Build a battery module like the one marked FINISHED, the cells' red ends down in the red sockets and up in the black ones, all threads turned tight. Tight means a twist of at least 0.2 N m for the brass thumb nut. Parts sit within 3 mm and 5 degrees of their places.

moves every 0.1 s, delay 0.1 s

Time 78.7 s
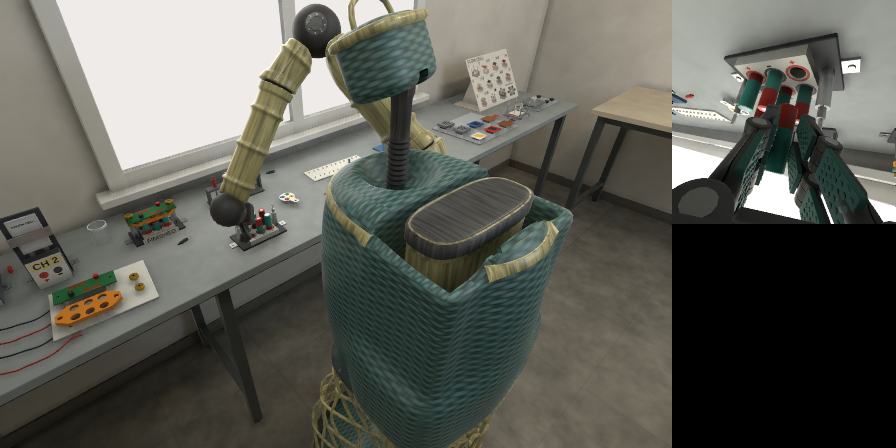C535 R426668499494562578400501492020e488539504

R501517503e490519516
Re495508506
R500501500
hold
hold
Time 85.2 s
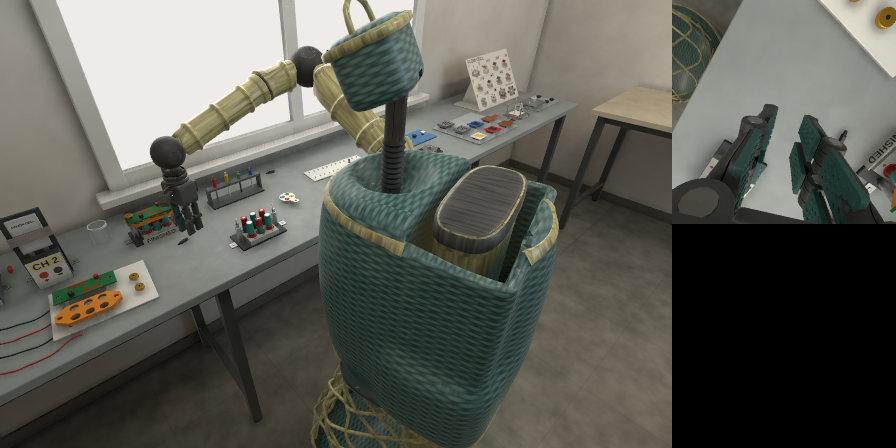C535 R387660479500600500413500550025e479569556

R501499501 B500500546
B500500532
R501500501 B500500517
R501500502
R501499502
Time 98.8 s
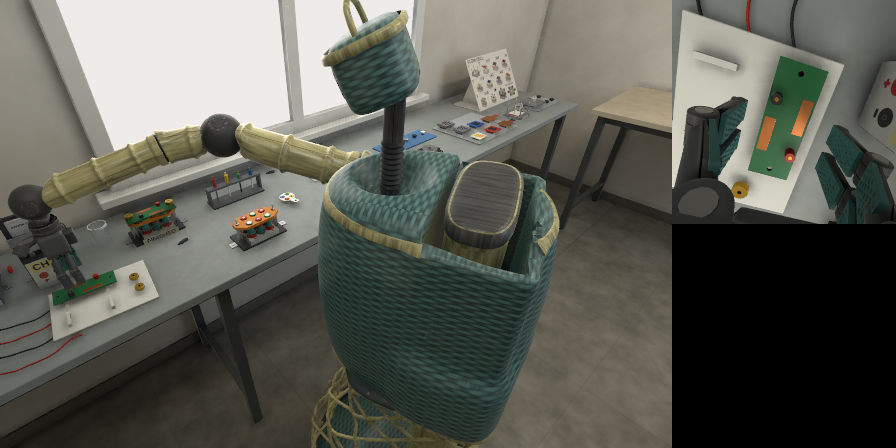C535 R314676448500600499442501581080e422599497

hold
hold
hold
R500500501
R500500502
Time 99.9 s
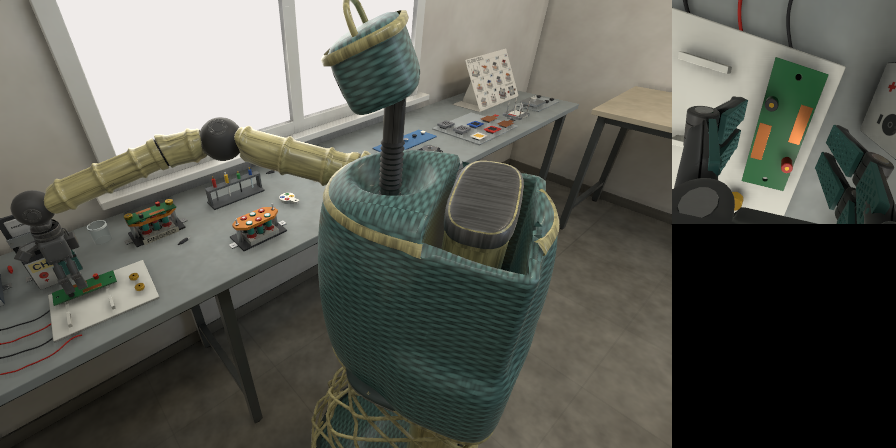C535 R313680448499600500442500582077e421601498

R500515500
R501511500
R501507500501500500500
hold
R500501499
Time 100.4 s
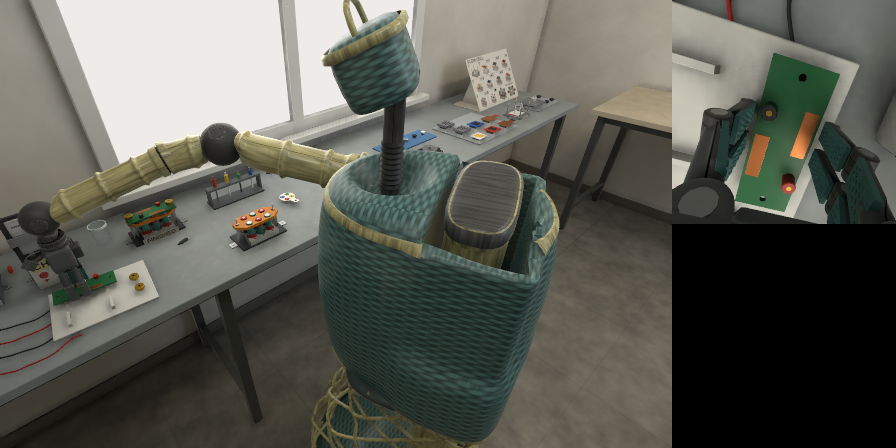C535 R314687448500600500443500582066e421604498

R500500500
hold
R500500500500500500460
R500499500500500500460
R500499500500500500460
R500500500500500500460
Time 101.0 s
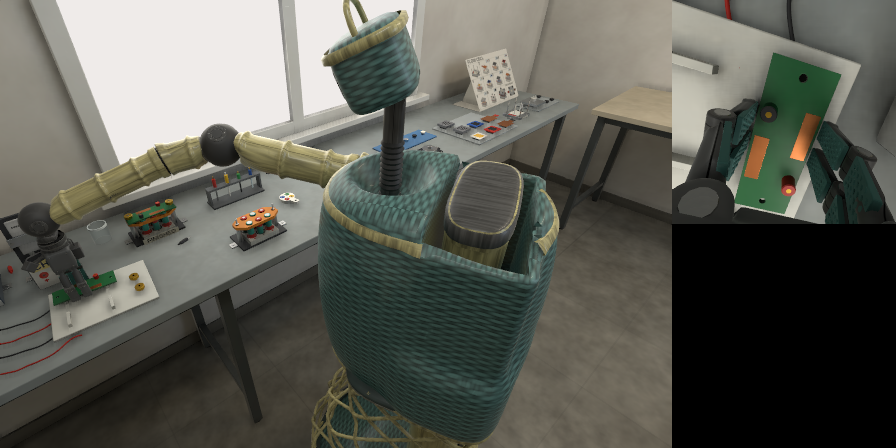C535 R313687448500600500443500582058e421605498

R500498500500500500490
R500489499500500500490
R501479500500500500490
R507468504e507477507
R514461509e511470516
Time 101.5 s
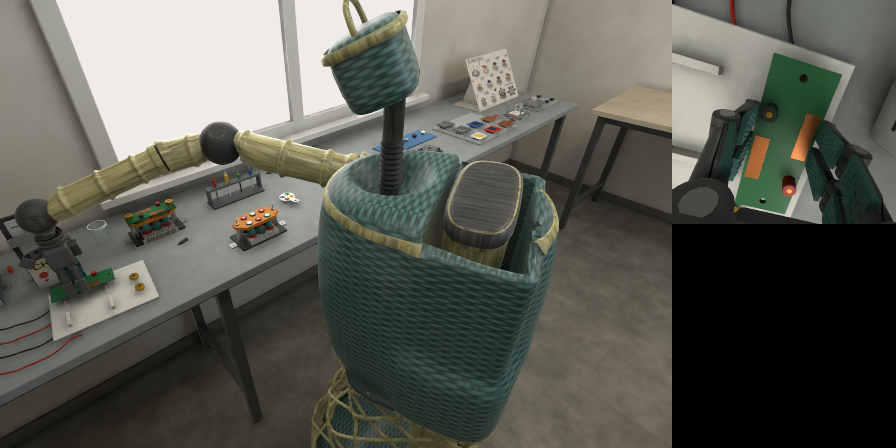C535 R313683448500600500443500582057e421602498

R523459514499499499500e516465526
R529461517499499499500e520465533
R535467521500499499500e524466537
R539473523500499499500
R542480526500499499500
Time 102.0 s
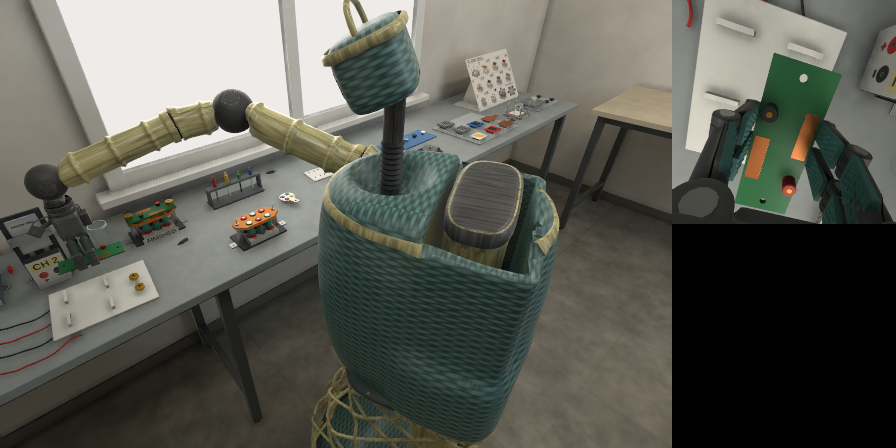C535 R327663456499600500442499581057e431584512

R544487527500499499500
R545494529
R545497529500499499500
R545499528
R545500527500499499500
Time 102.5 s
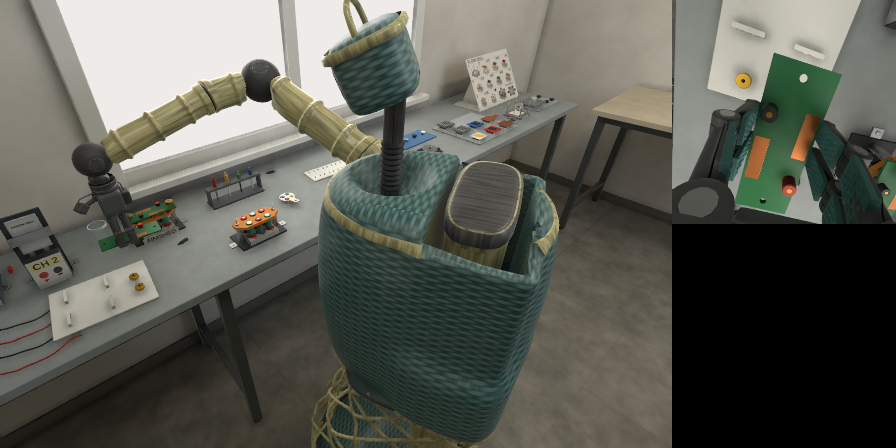C535 R350657470499600500440499580057e449571534

R546500528
R546500528500499499500
R545500528
R545500528500499498500
R545500528
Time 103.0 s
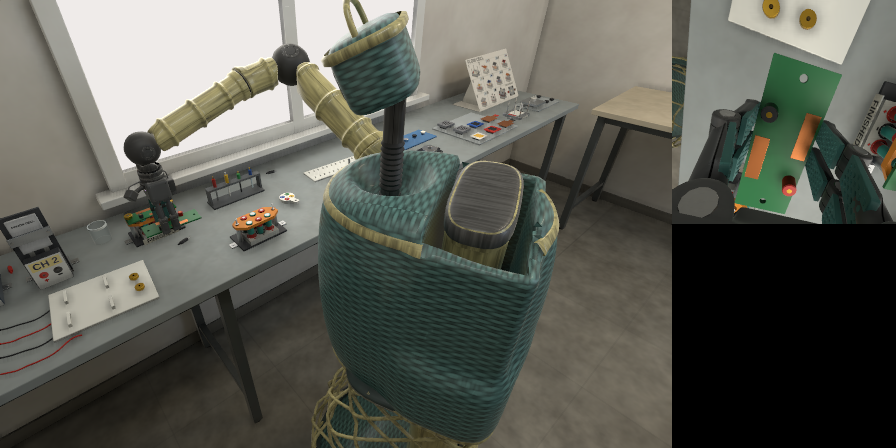C535 R375657484499600500439499579057e469566553

R546501528500499499500
R546501528
R545500527500499499500
R545502527
R545503527500499499500
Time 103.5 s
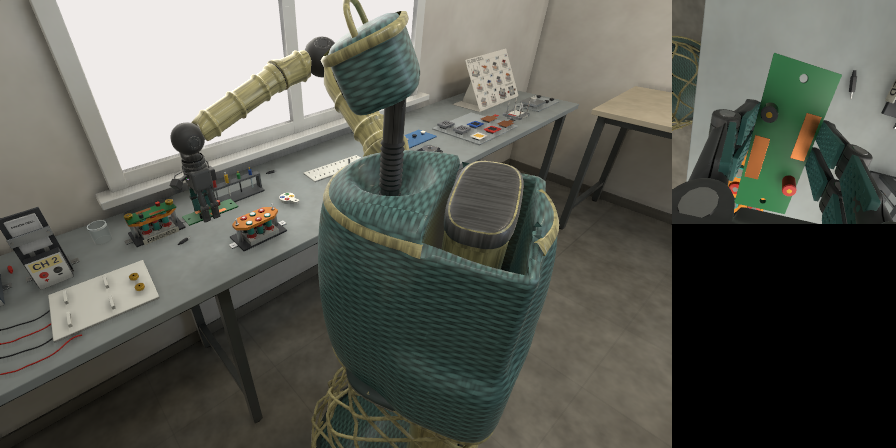C535 R400657498499600500438499578057e492565569

R544505527
R542508526501499499500
R535511521
R526513516
R515515509
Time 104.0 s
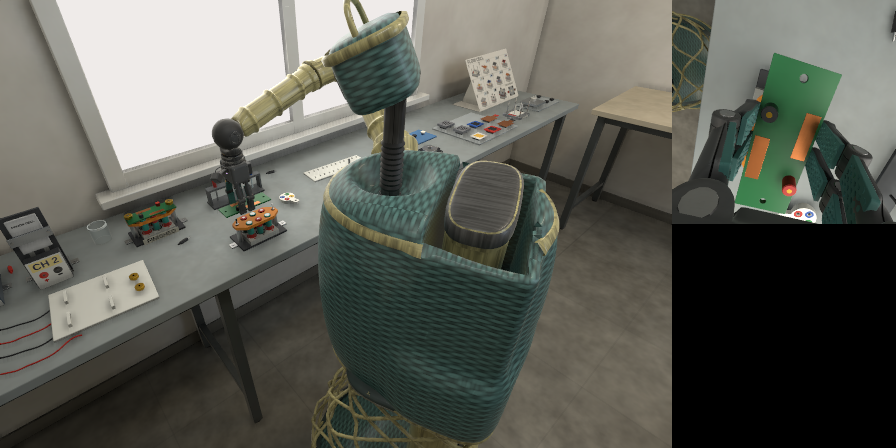C535 R423660511499600500436499577057e516570582

R505515503
R500510500
hold
hold
hold
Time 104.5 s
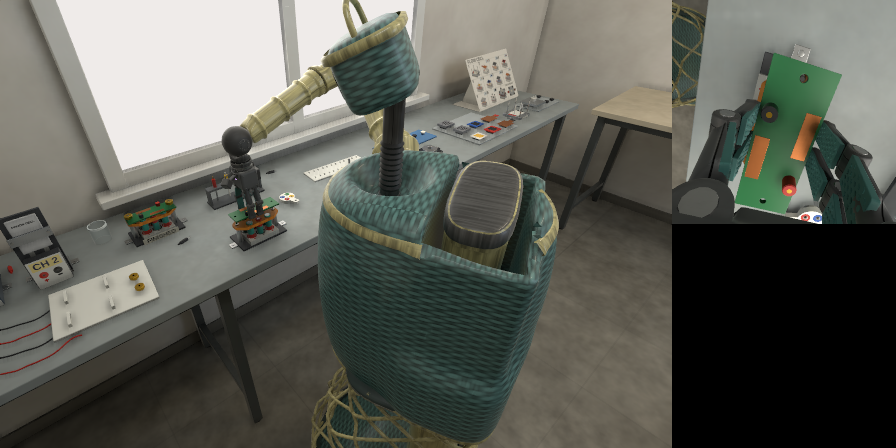C535 R427666514500600501436500577057e518572584

hold
R499499499500499500500
R500500499
R500502499500500500500
R500504500
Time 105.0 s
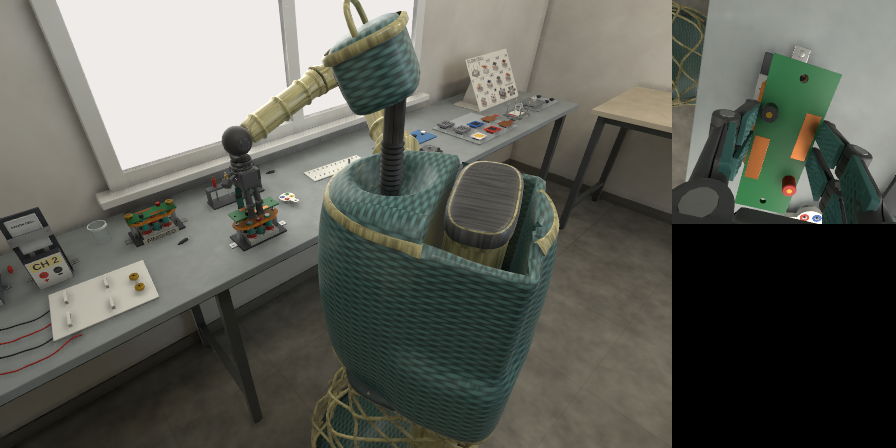C535 R427666514500600501436499577057e518573584

R499504500
R500503499
R500503499
R500504500
hold
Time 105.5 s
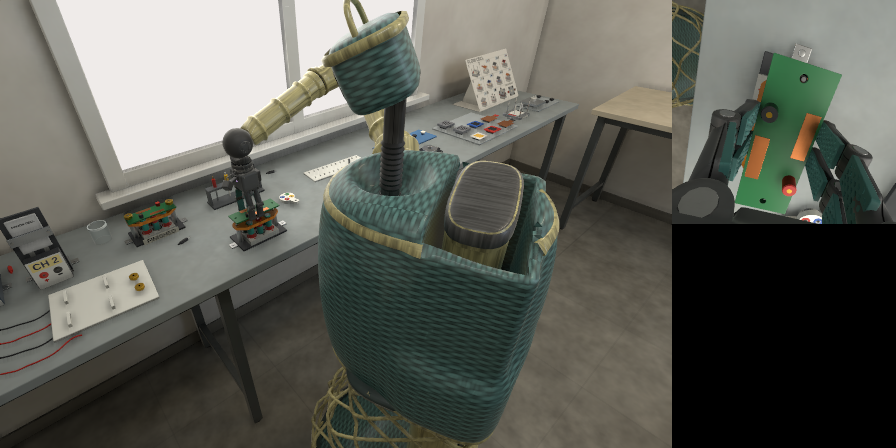C535 R427668514500600501436499577057e517573584

R500500499
hold
hold
hold
R500502500
R500505500
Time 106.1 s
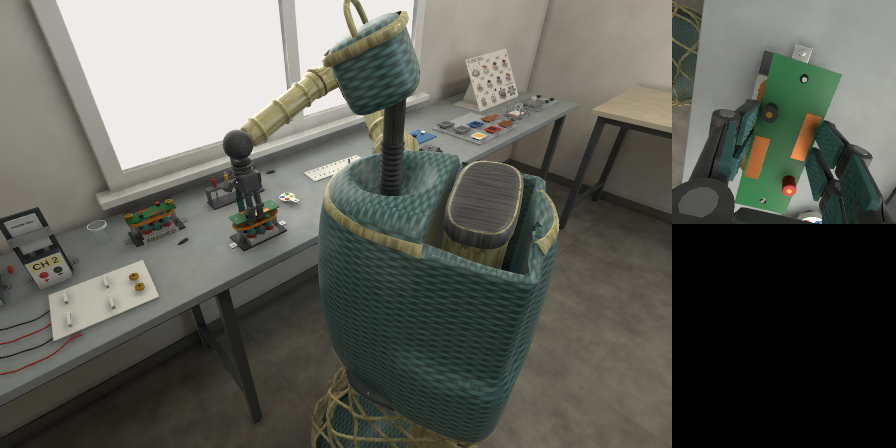C535 R427669514500600501436500577057e517573584

R500506499
R500506499
R500505500
R500504500
hold
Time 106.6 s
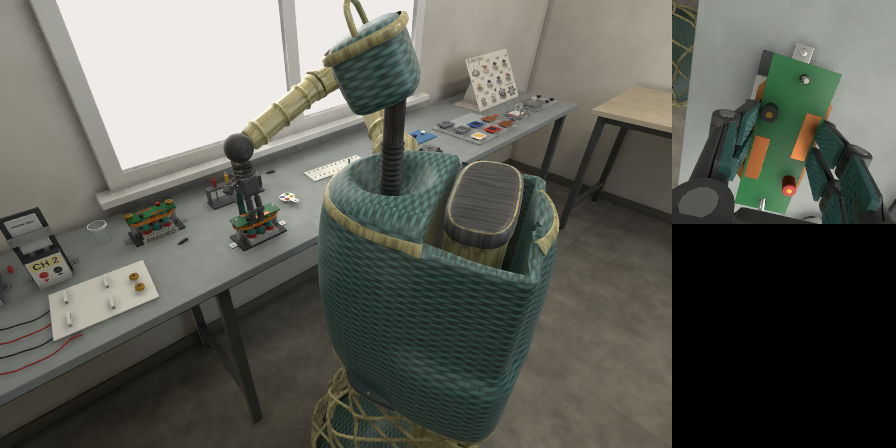C535 R427672514500600500436500577057e516575584

hold
R500502500500500500510
R500502500500500500508
hold
hold
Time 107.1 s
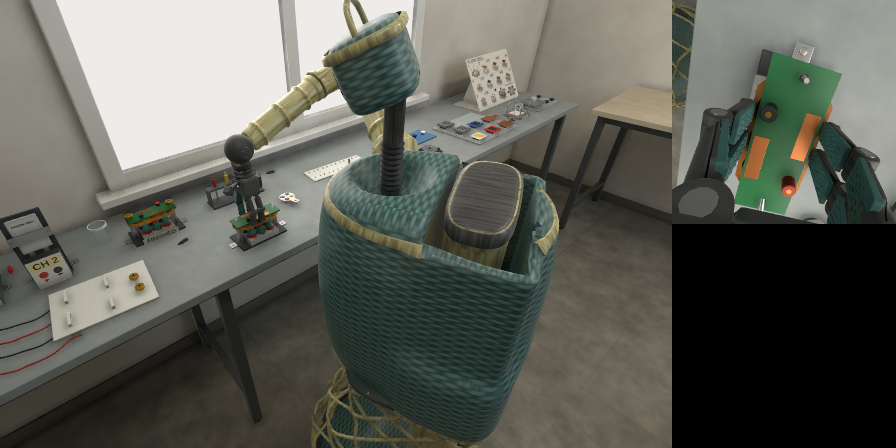C535 R427673514500600500436500577066e516575584

R500494499
R500485499
R495477495500497500500
R486474486500492500500
R476479478500488500500
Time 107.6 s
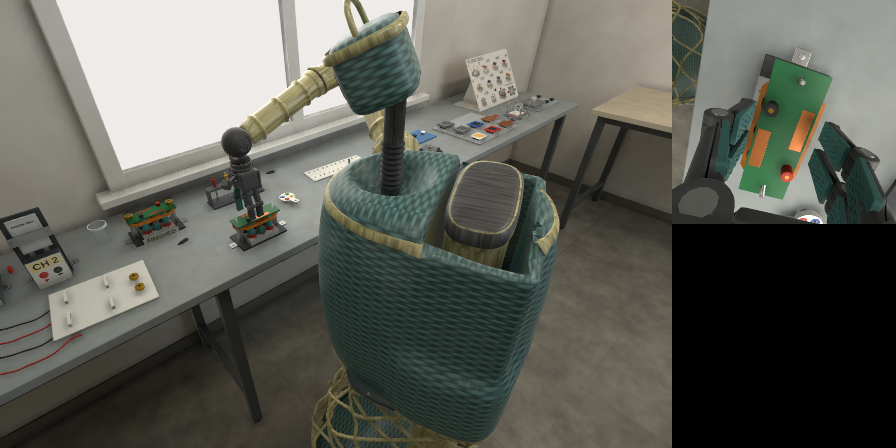C535 R426666513500600500433500574066e517573583

R470488472500484499500
R468495470500482500500
R468498470500482500500
R468499470500482500500
R467499469500482501500
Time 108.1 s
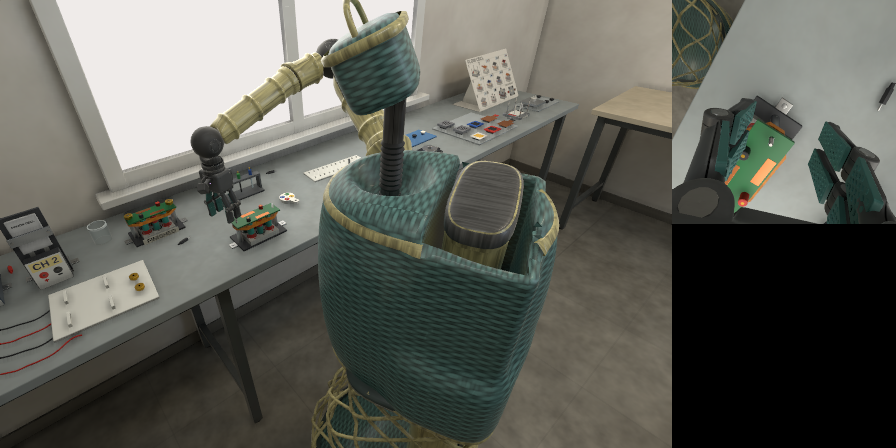C535 R409660498501600501414500550066e498568574

R467500469500482501500e462506481
R467500468499482500500
R467501468499482500500
R468500469500482501500
R468500470500482501500
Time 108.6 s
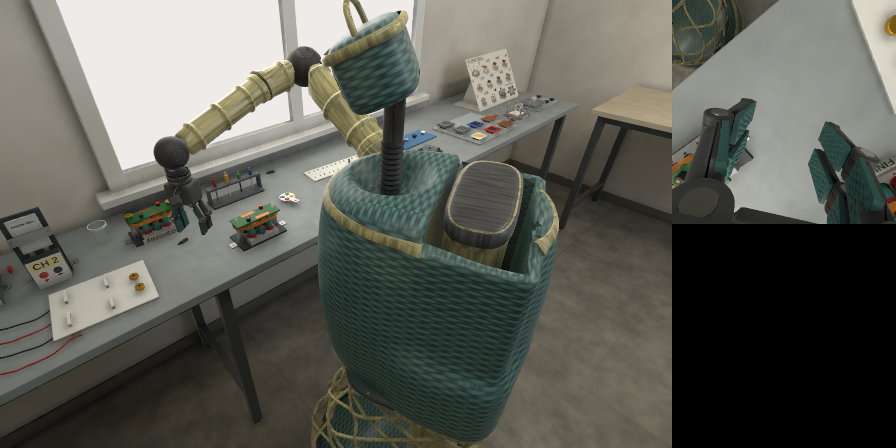C535 R390661481501600500402501518066e476570563

R468500470500482501500
R468503470500482500500
R468505471499482500500
R470508472499482501500
R471512473500482501500
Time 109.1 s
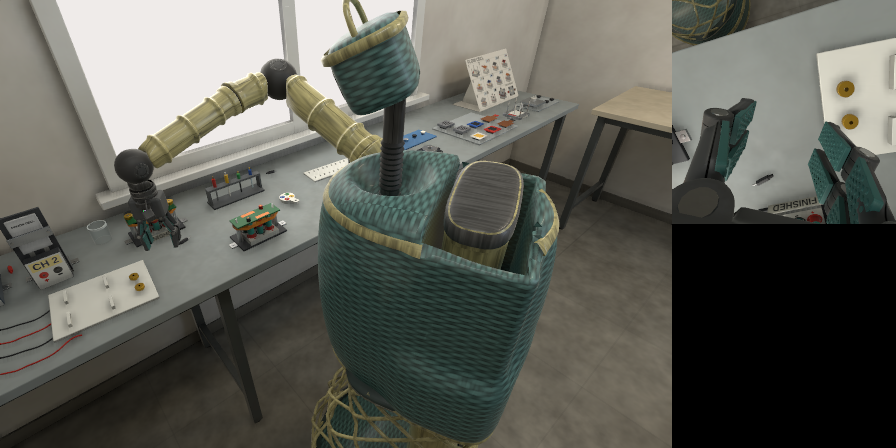C535 R372662465501600500401501484066e457576549

R472517474500482501500
R474522475500483501500
R477523479500485501500
R481523482500487501500
R487521488500491501500
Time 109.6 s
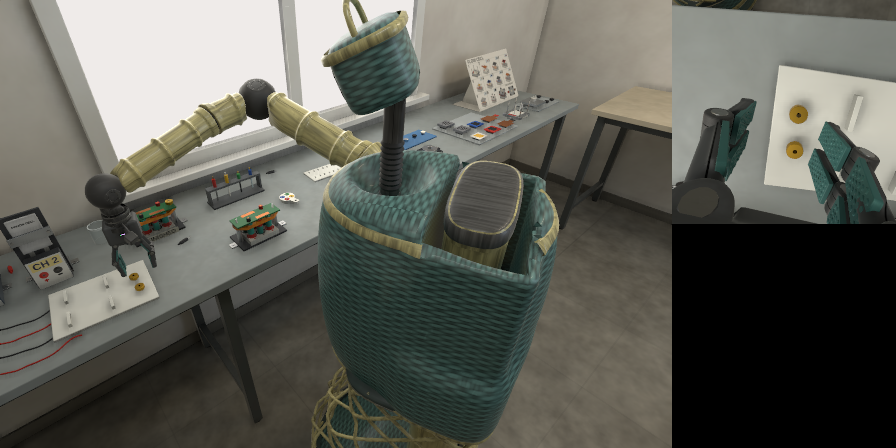C535 R358672453500600500411500453066e442586536

R494518495500496500500
R499512498
R500505499499500501500
hold
hold
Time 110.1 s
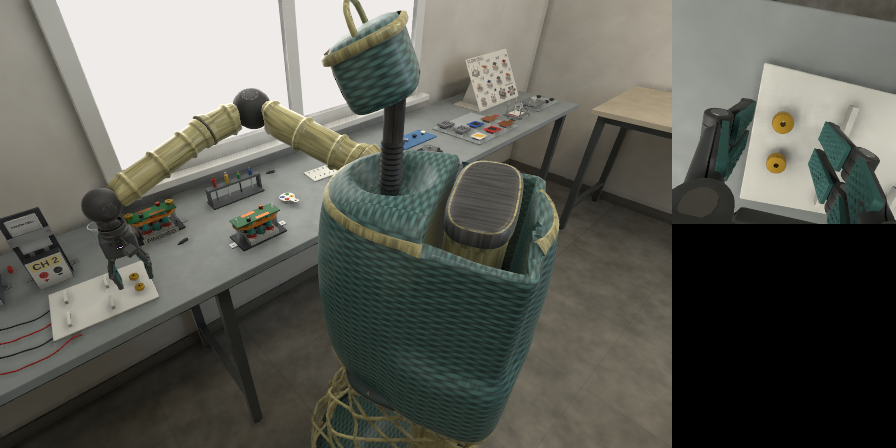C535 R355679450500600499415500448066e438592532

R500502500500500500468
R500504501
R501508501
R501510501
R500512500501499500500
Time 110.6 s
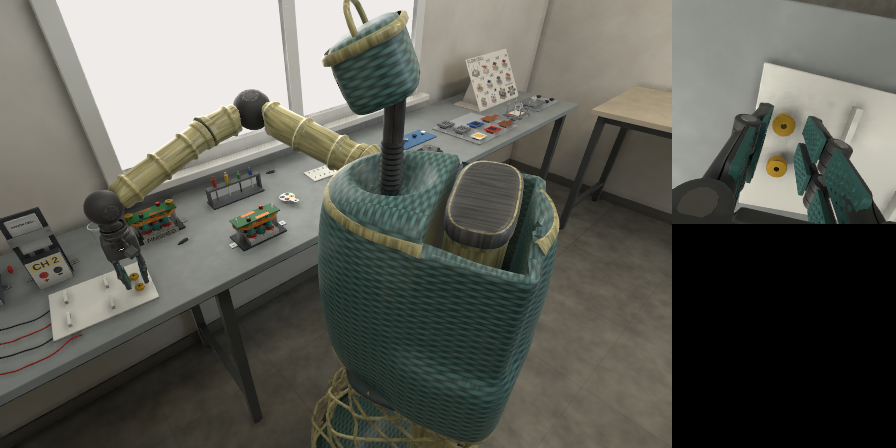C535 R355682450500600499415500448034e438593533

R500511500
R500509499
R500506500
R500503500
hold
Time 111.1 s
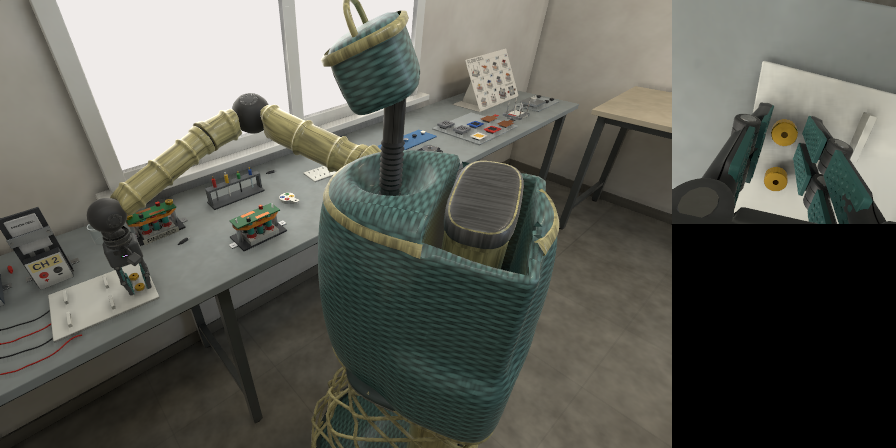C535 R355687450500600500415500447034e436595532

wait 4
R501500499
hold
hold
hold
R500499500500500500466
hold
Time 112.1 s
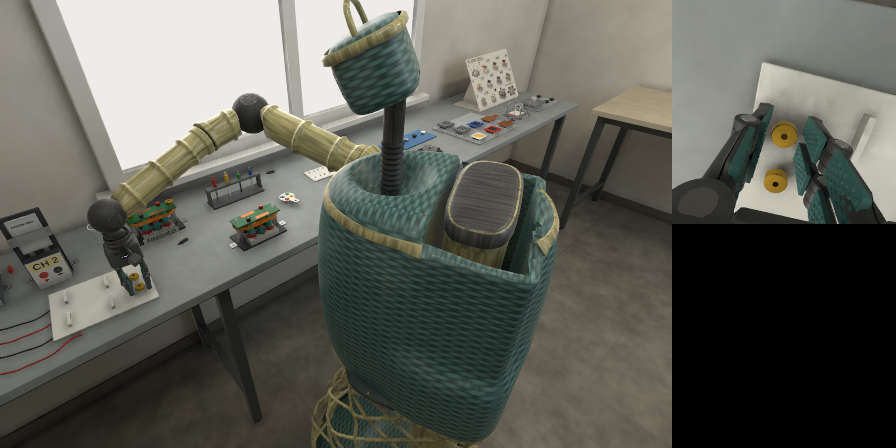C535 R355687450500600500415500447034e436595532

hold
hold
R500500499
hold
R500494500
R500484500
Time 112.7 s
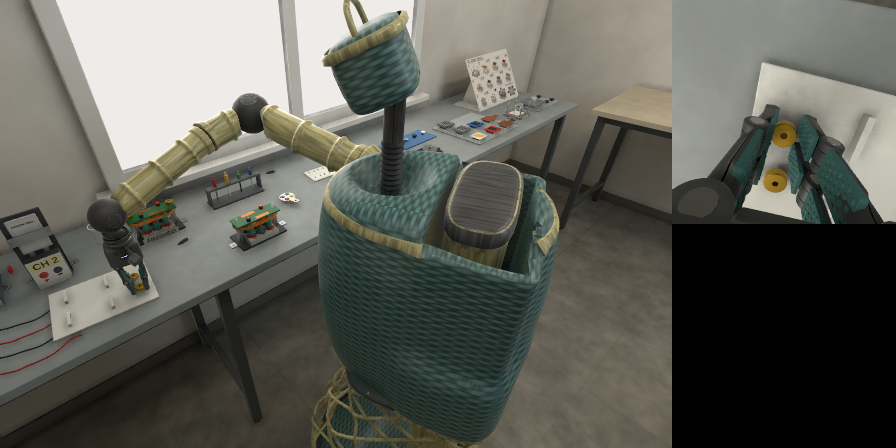C535 R355687450500600500415500447022e436595532

R504473504500497500500
R511463510500491500500
R518459518500484500500
R524459522500478499500
R530465527500475499500
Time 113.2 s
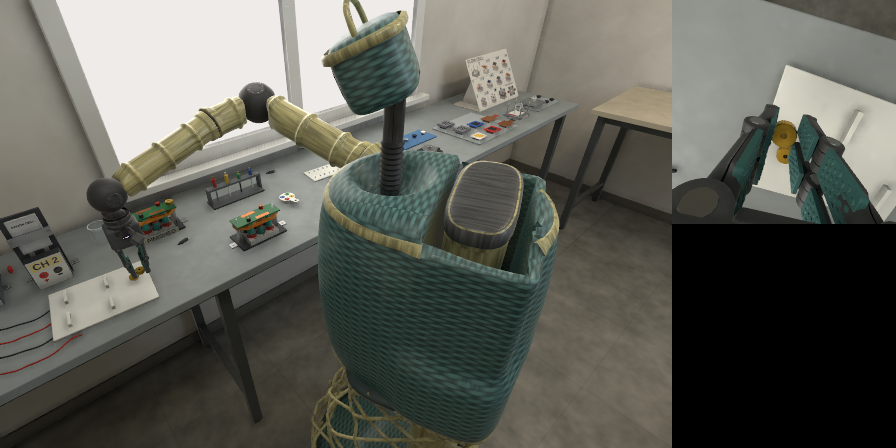C535 R360671454499600500423499437022e443588538

R534471531500473499500
R536479535500473499500
R538487537500473499500
R540494538500474499500
R540498538500474499500
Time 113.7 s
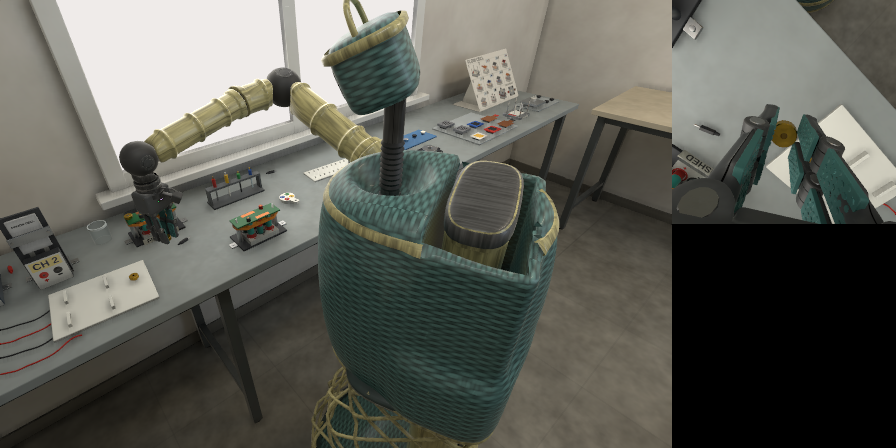C535 R378657471499600499462499407022e461584558

R540499538501474499500
R540499538501474499500
R540497538500475498500
R539495537500475498500
R535495533500477499500
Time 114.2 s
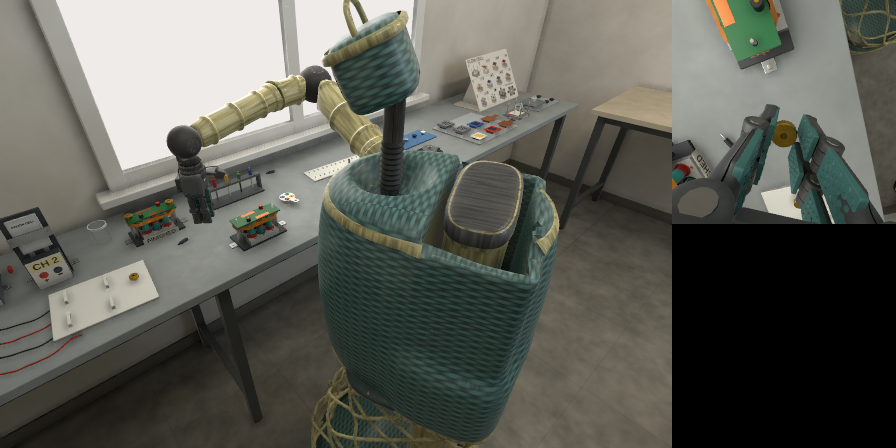C535 R401656491499600499510499400022e485588578

R530495529501481499500
R523497521501485499500
R514503513500490499500
R507505507500495499500
hold
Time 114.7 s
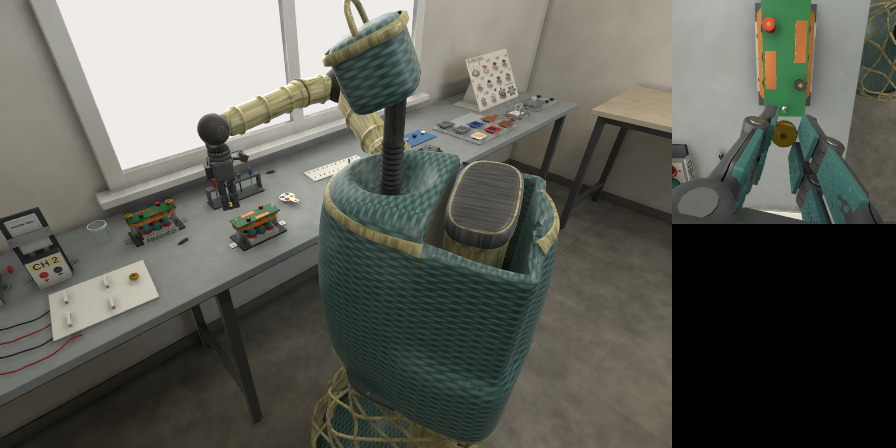C535 R415654504500600499541499409022e503592587

hold
R500500499
hold
hold
R501505499
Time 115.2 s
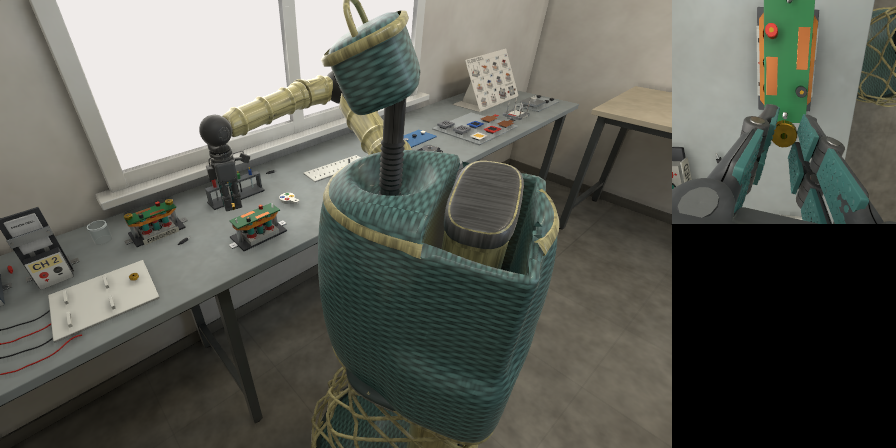C535 R416655505500600499542499409022e504592588

R502511499
R502514500e500509503
R501514500e499510503
R501511499
R500508499
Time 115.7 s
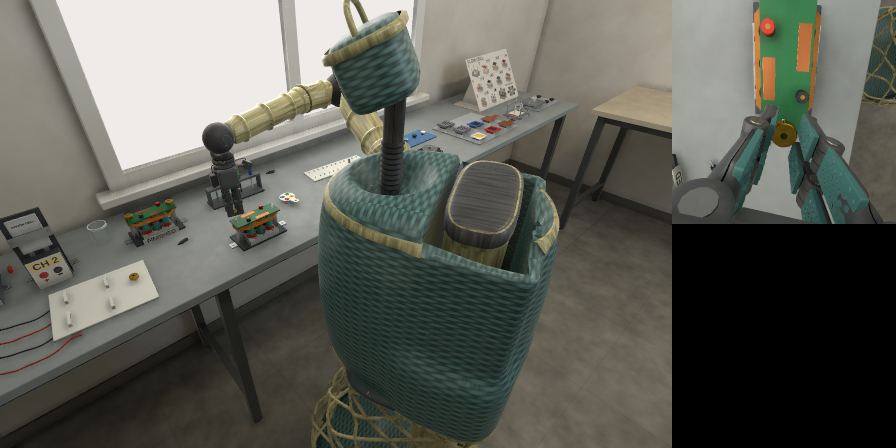C535 R417661505500600499542499409022e503596589

R500506499
R500505500
R500504499
R499502499
R499502499
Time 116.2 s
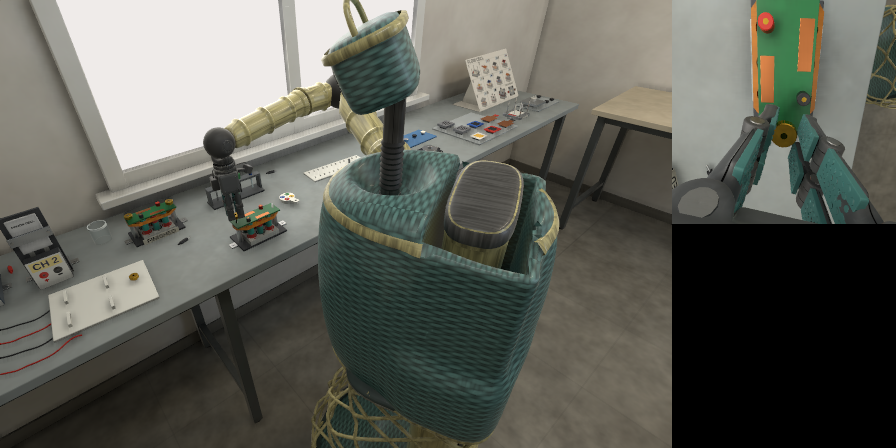C535 R417664505500600499542499409022e503597589

R500502499
R500502499
R500501500
R500501500
hold
